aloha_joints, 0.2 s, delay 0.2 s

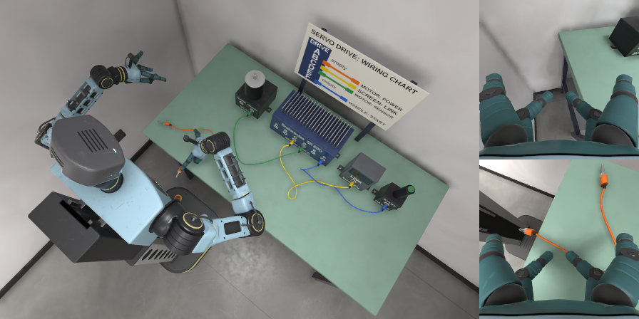R joints 33 30 -53 119 73 -86 45, 317 19 63, -23 53 -82, 92 40 0, 112, tips 19 -86 120, 19 86 120, -19 18 131, -19 -18 131. L joints -28 41 31 131 55 -53 87, 473 368 144, 83 -17 -53, -20 -98 0, 112, tips 19 86 120, 19 -86 120, -19 -18 131, -19 18 131. Torso joints 725. Base. Camera 128 -391 1187, 24 20 -95, 63 -78 0
[-0.492, 0.723, 0.539, 2.293, 0.965, -0.928, 1.523, 1.00, 0.019, 0.086, 0.120, 0.019, -0.086, 0.120, -0.019, -0.018, 0.131, -0.019, 0.018, 0.131, 0.580, 0.516, -0.920, 2.075, 1.271, -1.508, 0.781, 1.00, 0.019, -0.086, 0.120, 0.019, 0.086, 0.120, -0.019, 0.018, 0.131, -0.019, -0.018, 0.131, 0.725, 0.000, 0.000, 0.000]

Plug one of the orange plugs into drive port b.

[-0.492, 0.722, 0.540, 2.293, 0.967, -0.927, 1.522, 1.00, 0.019, 0.085, 0.121, 0.019, -0.086, 0.120, -0.019, -0.018, 0.131, -0.019, 0.019, 0.131, 0.719, 0.368, -1.027, 1.894, 1.418, -1.692, 0.413, 1.00, 0.019, -0.086, 0.120, 0.019, 0.086, 0.120, -0.019, 0.019, 0.131, -0.019, -0.018, 0.131, 0.725, 0.000, 0.000, 0.000]
